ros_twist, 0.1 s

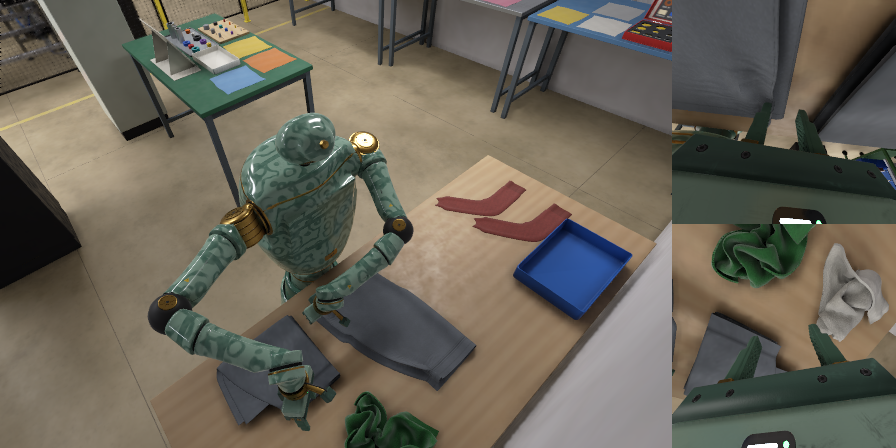R 518 -397 981, 19 -1 -98, 64 -76 13, 67. L 260 -176 835, -39 -7 -92, -1 -100 8, 35. Base. Camera 801 -478 1975, -52 41 -75, 67 74 -6

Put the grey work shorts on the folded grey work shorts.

right_twist: {linear: {x: 0.000, y: 0.000, z: 0.000}, angular: {x: 0.00, y: 0.00, z: 0.00}}
right_gripper: {position: 0.067}
left_twist: {linear: {x: 0.029, y: -0.018, z: 0.099}, angular: {x: -0.16, y: -0.09, z: -0.03}}
left_gripper: {position: 0.039}
cmd_vel: {linear: {x: 0.000, y: 0.000}, angular: {z: 0.00}}
